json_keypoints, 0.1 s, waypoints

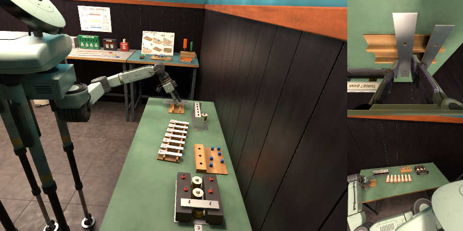R 748 344 46, 49 -10 -86, 20 98 0, 27. Base. Camera 511 -833 607, 16 86 -49, 99 -15 6
{"arm": {"points": [688.9, 355.9, 149.7, 743.4, 320.9, 45.9, 752.6, 367.0, 45.8]}, "base": [0.0, 0.0, 0.000]}

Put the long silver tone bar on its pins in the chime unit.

{"arm": {"points": [688.0, 334.3, 205.1, 745.0, 312.4, 101.3, 748.9, 332.2, 101.2]}, "base": [0.4, -0.6, 0.000]}
